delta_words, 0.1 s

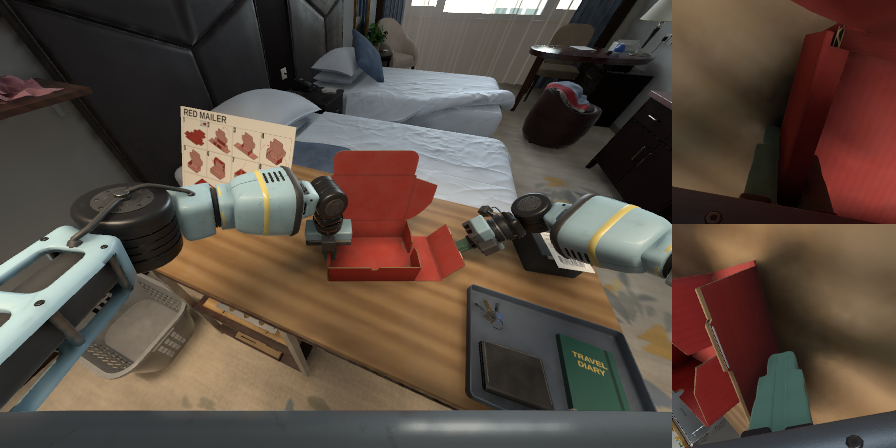R 305 504 364, -70 71 -2, 71 70 0, 0. L -18 514 363, 0 100 0, 100 0 1, 9. Base. Head 0 47. Camera 530, 0 73 68, 100 0 0

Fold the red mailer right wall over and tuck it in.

R left 3 up 2 away 1 tipaway 0 open 1 L down 8 tipaway 0 close 2 B500500500
